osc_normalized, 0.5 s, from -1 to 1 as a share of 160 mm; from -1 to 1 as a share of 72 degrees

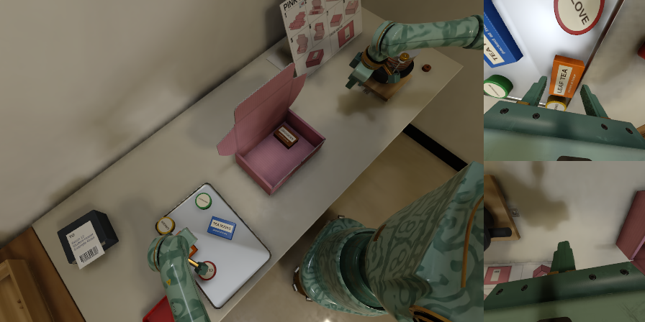R 483 -364 133, 16 -2 -99, -4 100 -2, 0. L 590 394 42, 21 -2 -98, 10 99 0, 65. Base. Camera 394 303 827, 27 -28 -92, -77 -63 -3

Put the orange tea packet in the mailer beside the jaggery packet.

[0.000, 0.000, 0.000, 0.000, 0.000, 0.000, 1.00, -0.002, 0.005, -0.116, -0.002, 0.004, 0.000, 0.23, 0.000, 0.000, 0.000]
